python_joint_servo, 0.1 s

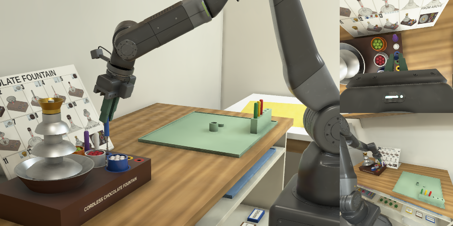R joints -25 32 85 -13 45 34, 610 147 1005, 34 -1 -94, -3 -100 0, 12. Torso joints 441. Base. Camera -85 1093 1296, 46 -86 -23, -88 -47 0
arm.servo_j([-0.435, 0.563, 1.481, -0.219, 0.792, 0.595])
arm.gripper.move(0.012)
torso.move(0.441)
base.move(0.000, 0.000, 0.000)

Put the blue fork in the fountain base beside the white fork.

arm.servo_j([-0.432, 0.580, 1.506, -0.218, 0.744, 0.601])
arm.gripper.move(0.008)
